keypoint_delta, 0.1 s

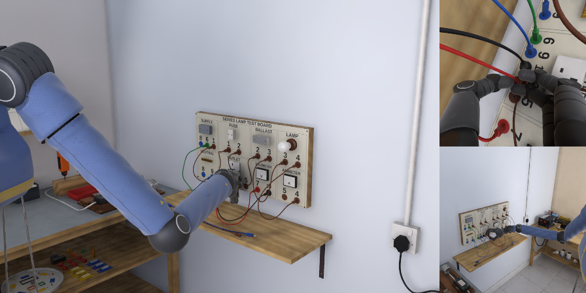R 65 653 1897, 23 44 87, 1 -89 45, 0, tips 0 -9 159, 15 18 160, -15 7 160. Base. Camera 1577, 0 24 97, 100 1 0

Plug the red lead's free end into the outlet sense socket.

R501500503500504497500496501t500498500i500499501m500500501 B500500500
